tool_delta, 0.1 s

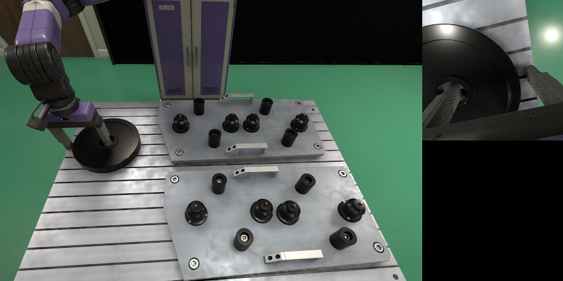R -328 527 391, 0 100 0, -100 0 -7, 98. Camera 520, 4 78 62, 100 -5 0

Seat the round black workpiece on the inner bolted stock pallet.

R500501500500500500460
